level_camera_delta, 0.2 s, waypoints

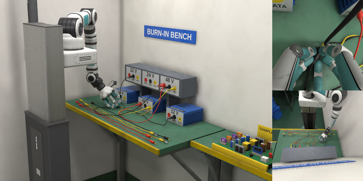R -124 730 2394, 64 77 -2, -27 20 -94, 18, tips 0 -17 147, 16 -5 147, 10 14 147, -9 15 146, -15 -6 147. Base. Camera 752, 0 25 97, 100 -1 0

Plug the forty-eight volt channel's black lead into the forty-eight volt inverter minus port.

R498502500500500500494t500505500i495502500m497495500r498501501l499501500 B500500500
